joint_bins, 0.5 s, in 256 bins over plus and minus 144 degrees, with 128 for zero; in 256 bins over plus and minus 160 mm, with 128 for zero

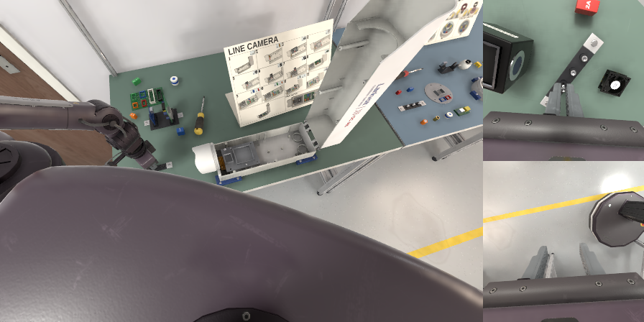R joints 47 134 -96 122 -42 6 49, 108 -540 1047, 0 0 -100, -50 86 0, 50. L joints 66 86 -116 105 -41 -13 80, 277 433 887, 0 0 -100, 40 92 0, 8. Torso joints 907. Base. Head 20 66. Camera 109 21 1595, 38 14 -91, 34 -94 0

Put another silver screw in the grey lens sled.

128 128 128 128 128 128 128 117 135 136 140 141 108 129 135 0 128 128 128 128 128 128
